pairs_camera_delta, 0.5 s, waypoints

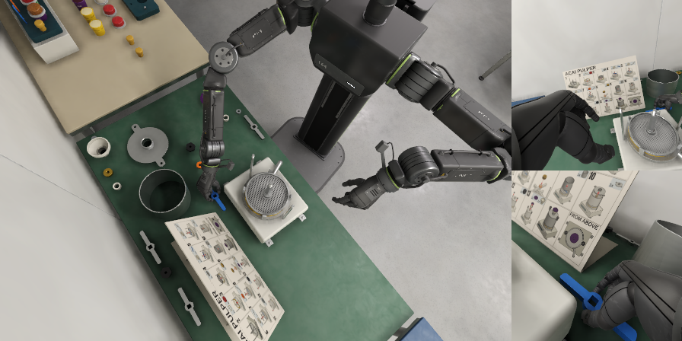R -156 95 1103, 25 57 78, -62 72 -32, 15, tips 13 20 105, 13 59 106, 5 36 62, -9 34 56, -18 33 50. L 233 58 793, -42 5 90, 61 -72 33, 26, tips 13 -13 105, 13 -66 105, 5 -37 62, -8 -34 55, -18 -33 50. Base. Camera 1844, 7 -36 -93

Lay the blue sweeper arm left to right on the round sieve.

R: position x=-3 y=-18 z=-20 rotation rx=+0.0 ry=+0.2 rz=+0.4 grip=-15 thumb thumb_x=+1 thumb_y=+14 thumb_z=-3 index index_x=+2 index_y=-14 index_z=-4 middle middle_x=+0 middle_y=+0 middle_z=-2 ring ring_x=+0 ring_y=+0 ring_z=-2 little little_x=+0 little_y=+0 little_z=-2 | L: position x=+0 y=+0 z=+0 rotation rx=+0.0 ry=-0.1 rz=-0.1 grip=+1 thumb thumb_x=+0 thumb_y=+0 thumb_z=+0 middle middle_x=+0 middle_y=+0 middle_z=+0 ring ring_x=+0 ring_y=+0 ring_z=+0 little little_x=+1 little_y=+0 little_z=+0 | base forward=+0 left=+0 turn_left=+0.0
